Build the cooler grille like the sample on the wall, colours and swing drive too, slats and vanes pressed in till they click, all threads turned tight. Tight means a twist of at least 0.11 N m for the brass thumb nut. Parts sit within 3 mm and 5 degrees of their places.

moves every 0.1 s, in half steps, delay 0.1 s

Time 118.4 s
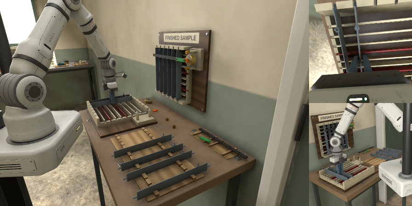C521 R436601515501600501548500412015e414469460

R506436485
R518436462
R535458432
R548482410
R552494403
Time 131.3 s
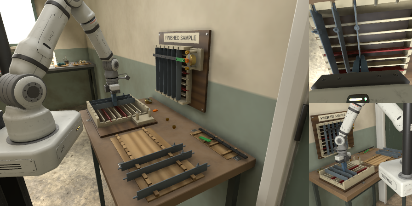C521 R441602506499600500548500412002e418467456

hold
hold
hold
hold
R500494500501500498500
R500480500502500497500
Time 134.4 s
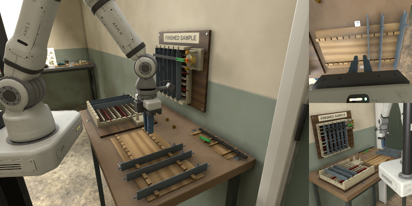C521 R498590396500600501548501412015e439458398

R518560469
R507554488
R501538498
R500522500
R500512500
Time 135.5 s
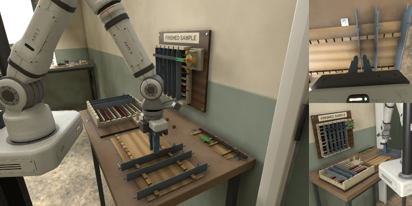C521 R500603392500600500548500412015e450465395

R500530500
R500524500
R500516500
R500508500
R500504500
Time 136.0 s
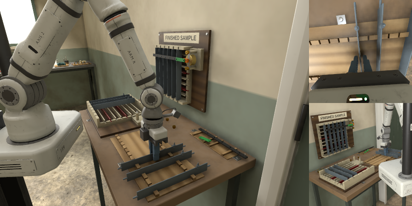C521 R500611392500600500548500412015e455469395

hold
hold
hold
R500500500500500500485
hold
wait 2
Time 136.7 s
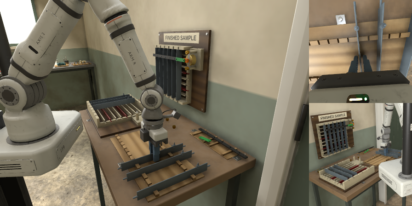C521 R500611392500600500548500412007e456470395

hold
hold
R500492500
R498480499
R497458501
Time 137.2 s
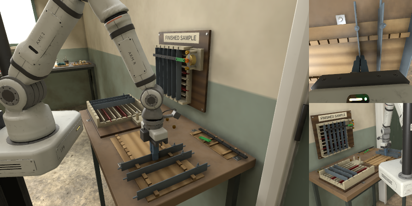C521 R500610392500600500548500412002e455469395

R499432502
R491418516
R479418539
R467440564
R457470581500500500500
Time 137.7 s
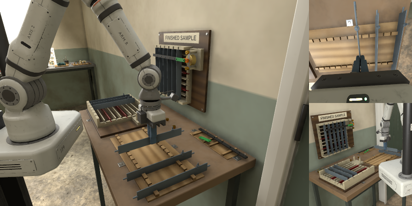C521 R498593396501600500548500412002e442459398

R451492592
R451500596
R451500596
R451500596
R451500596
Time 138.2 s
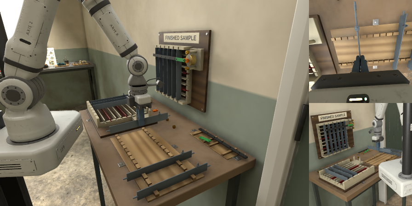C521 R486589420501600499548499412002e432455409

R448502597
R451500596
R451500596
R451500596
R450500598
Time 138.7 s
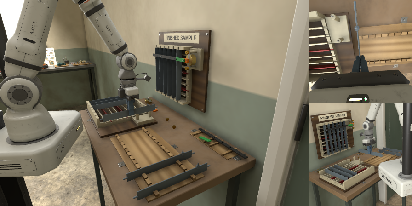C521 R472589446501600499548499412002e425454420

R450500598
R451500596
R451502596
R451502599
R450500598
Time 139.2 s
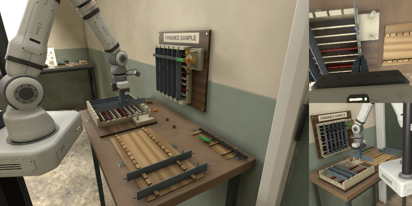C521 R459589472501600500548499412002e420455431

R451500596
R459508582
R471522562
R482526538
R493522517
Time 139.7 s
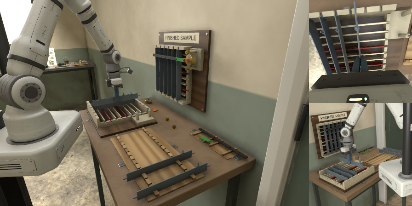C521 R447591494501600500548499412002e417460444

R498514503
R502508501
R502504501
R500502500
hold
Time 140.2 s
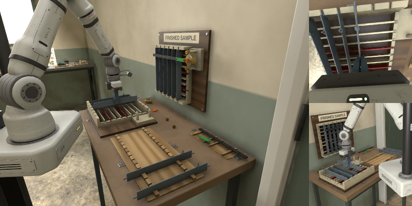C521 R446595497500600500548500412002e418462447

hold
hold
R500506500
R500512500
R500516500
R500516500
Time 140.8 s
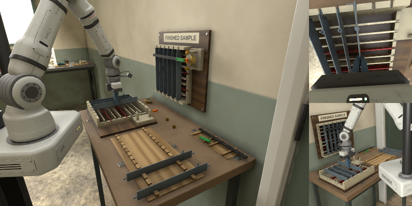C521 R446597497500600500548500412002e418462448

R500516500
R500516500
R500514500
R500512500
R500510500
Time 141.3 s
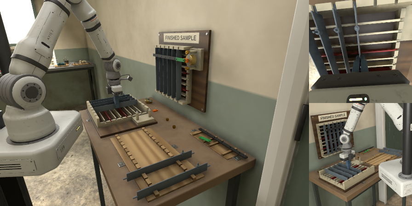C521 R446601497500600500548500412002e420465451

R500512500
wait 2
R500508500
R500504500
R500500500
R500498500
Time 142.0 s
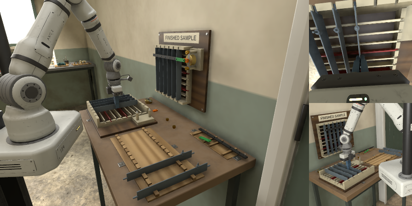C521 R446601497500600500548500412002e420465451

hold
hold
R500498500500500500513
hold
hold
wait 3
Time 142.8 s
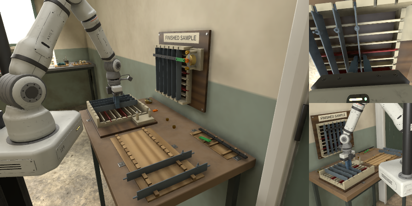C521 R446601497500600500548500412015e420465451

R500492500
R500480500
R503458495
R506436485
R518436462
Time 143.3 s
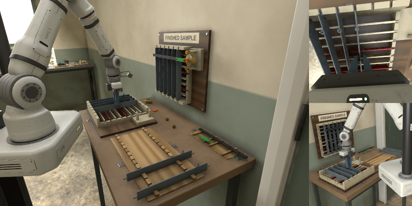C521 R447595496500600500548500412015e419462448

R536460431
R548482410
R552494403
R550498402
R551500400
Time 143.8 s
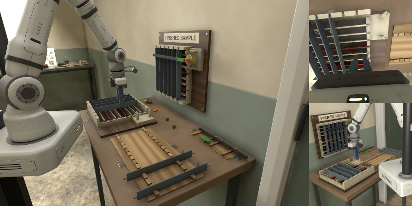C521 R459587473500600501548501412015e419454430

R551502400
R553502401
R553500401
R551500400
R551500400
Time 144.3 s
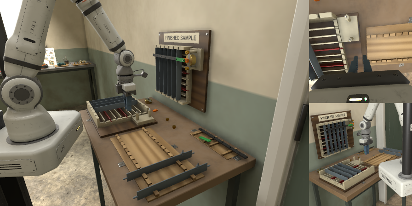C521 R473587446500600501548501412015e424453418

R553500401
R553502401
R553502401
R553500401
R554500400
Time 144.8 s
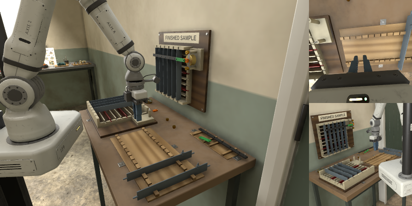C521 R485587422500600501548501412015e429453410

R554500400
R553502401
R553502401
R554502400
R549514408
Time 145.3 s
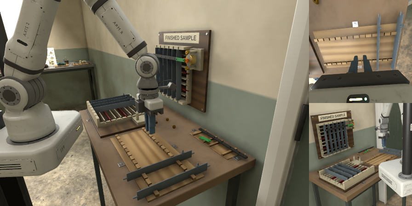C521 R499587395500600501548501412015e437457399

R541536422
R530554446
R517562471
R505554491
R501536498
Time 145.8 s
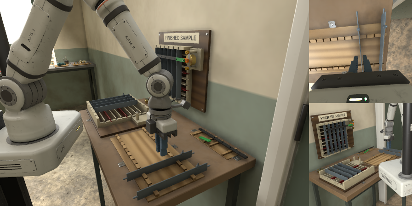C521 R507599380500600500548500412015e449465390

R500520500
R500510500
hold
hold
hold
R500510500
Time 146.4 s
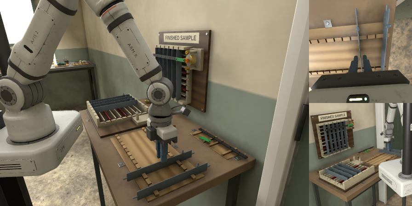C521 R507603380500600500548500412015e453468389

R500522500
R500530500
R500530500
R498524499
R500516500
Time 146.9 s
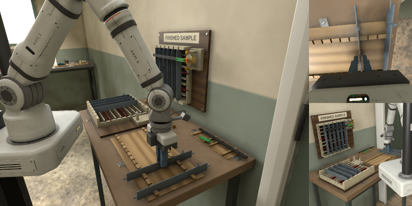C521 R507609380500600500548500412015e456471388

R500508500
R500504500
hold
hold
hold
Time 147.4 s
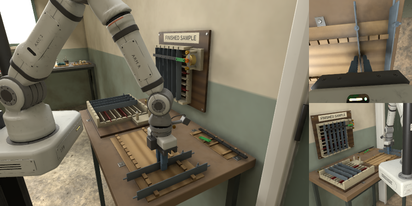C521 R507611380501600500548500412015e458472388

R500500500500500500485
hold
hold
hold
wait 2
R500492500
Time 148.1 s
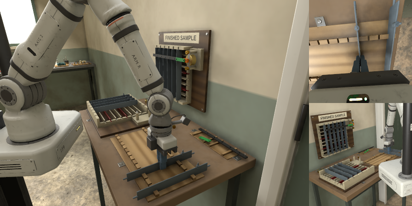C521 R507611380500600500548500412002e458472388

R500478500
R499456502
R496430502
R490418517
R478420541
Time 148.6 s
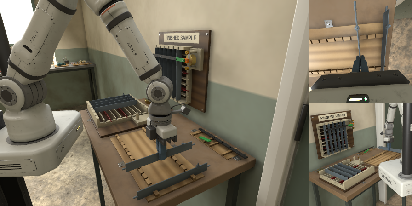C521 R506597381501600500548500412002e449464390

R465442568
R455472585
R450492593
R450500598
R450500598
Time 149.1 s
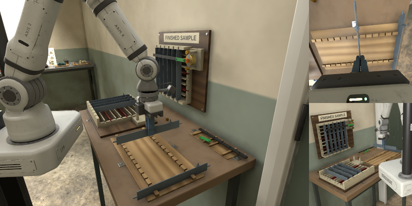C521 R496589401501600499548499412002e438457399

R450500598
R450500598
R450500598
R450500598
R450500598
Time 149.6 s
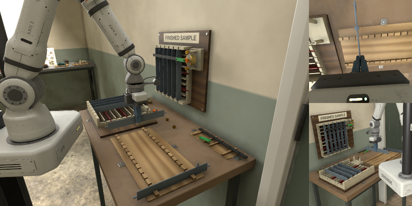C521 R482589428501600499548499412002e431454411

R450500598
R450500598
R450500598
R449500600
R449500600
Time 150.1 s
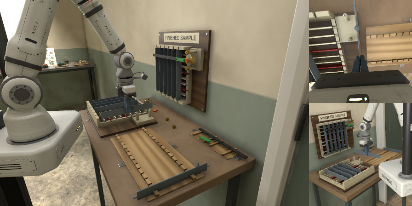C521 R469589454501600500548499412002e424454422

R450500598
R450502598
R451502599
R457508586
R469518565
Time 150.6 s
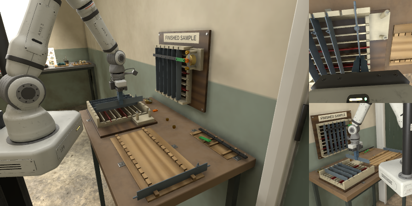C521 R455590480501600500548499412002e420456434

R480524542
R492524521
R499516506
R500510500
hold
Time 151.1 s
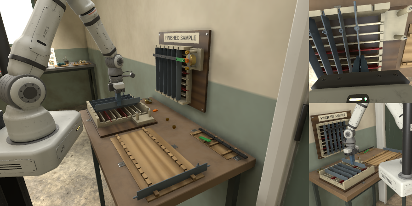C521 R451595488500600500548500412002e420460442

hold
hold
R500506500
R500512500
R500516500
R500516500
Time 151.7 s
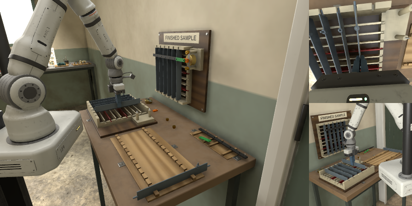C521 R451597488500600500548500412002e421461443

R500516500
R500516500
R500516500
R500514500
R500510500
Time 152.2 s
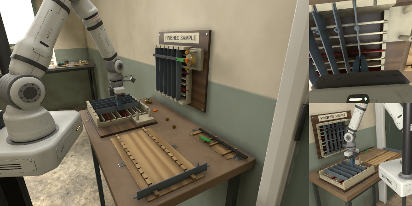C521 R451601488500600500548500412002e423463447

R500512500
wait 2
R500508500
R500504500
R500500500
R500498500
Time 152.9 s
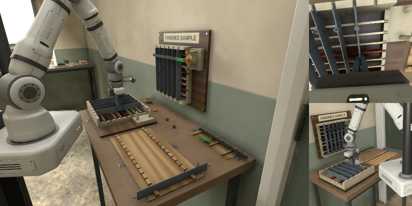C521 R451602488500600500548500412002e423463446

hold
hold
R500498500500500500513
hold
hold
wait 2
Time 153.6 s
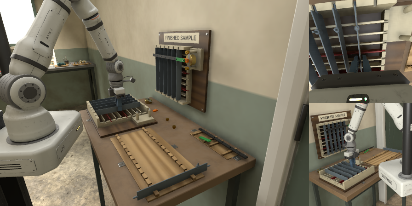C521 R451601488500600500548500412015e423463446

hold
R500492500
R500480500
R503458495
R506438485
R519436464
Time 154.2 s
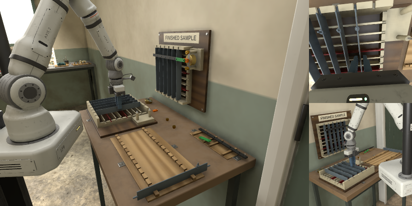C521 R451597487500600500548500412015e421461443

R534458434
R547480412500500500500
R550494402
R550498402
R550502402
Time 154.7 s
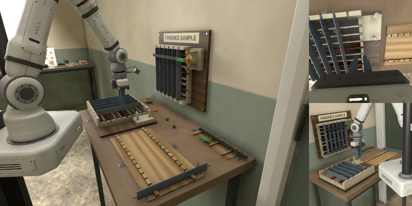C521 R461587469500600501548501412015e420454428

R552502403
R553500401
R553500401
R550502402
R550502402
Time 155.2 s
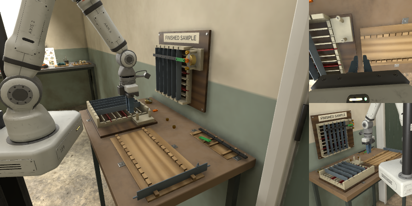C521 R475587443500600501548501412015e424453417

R553500401
R553500401
R553502401
R553502401
R553500401
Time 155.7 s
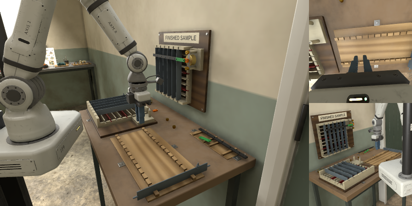C521 R490587414500600501548501412015e433455404

R553500401
R553500401
R553502401
R552502403
R550502402
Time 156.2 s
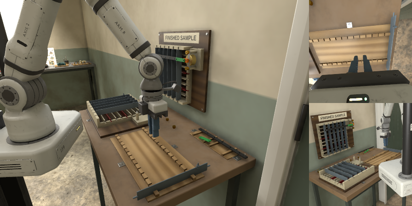C521 R502587390500600501548501412015e439458395

R552502403
R548514410
R539536426
R528554449
R515562474
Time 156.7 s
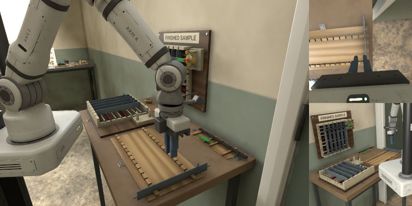C521 R514591366500600501548501412015e449466383

R505552491
R500536500
R499520502
R499510502
hold
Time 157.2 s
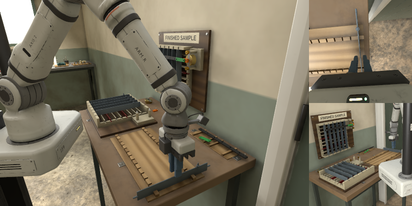C521 R516603362500600500548500412015e457473380

hold
hold
R500510500
R498522499
R498528499
R500528500
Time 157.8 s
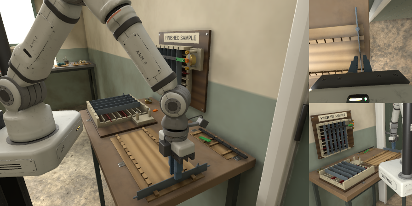C521 R516605362501600500548500412015e458474379

R500524500
R500518500
R500508500
R500502500
hold
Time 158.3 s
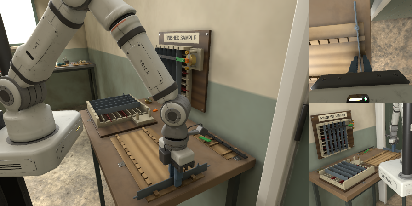C521 R516611362501600500548500412015e461478378

hold
R500500500500500500485
hold
hold
hold
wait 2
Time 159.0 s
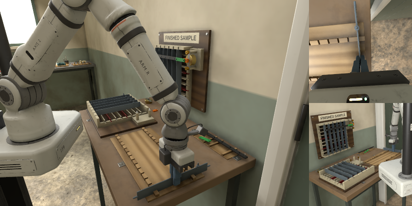C521 R516611362501600500548500412002e461478378

R500492500
R500480500
R500458500
R497430501
R491416516
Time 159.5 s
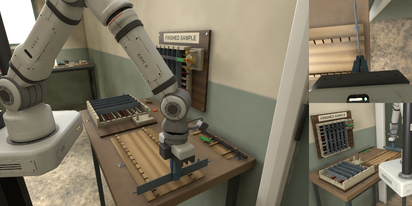C521 R516605362501600500548500412002e459475379

R478418538
R467440564
R456470583
R452492594
R450500598
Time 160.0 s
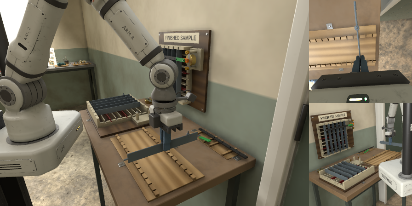C521 R508589377501600500548499412002e446463388

R449500595
R449500595
R451500596
R451500596
R449500595
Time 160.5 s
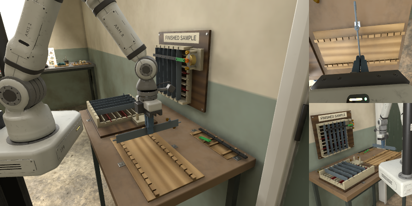C521 R495589403501600500548499412002e438457400

R448500597
R450500598
R451500596
R451498596
R451498596
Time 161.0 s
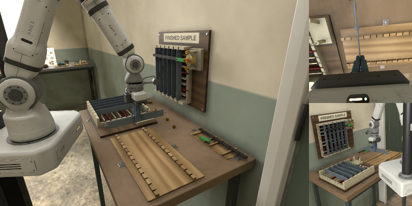C521 R482589430501600500548499412002e430454411

R450500598
R450500598
R451500596
R451500596
R452500597
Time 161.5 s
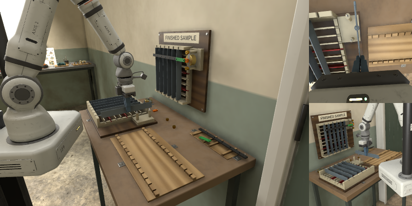C521 R468589456501600500548499412002e424454422

R452500597
R458506584
R470518563
R481526540
R493524519
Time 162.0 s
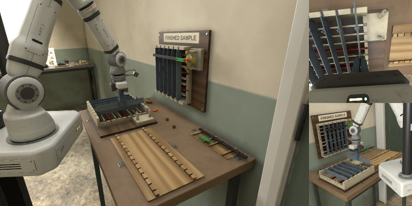C521 R457592477501600500548500412002e421456434

R499516506
R500508500
hold
hold
hold
R500506500
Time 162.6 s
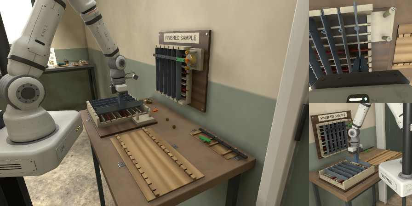C521 R456595478500600501548500412002e423459438

R500514500
R500518500
R500516500
R500514500
R500516500
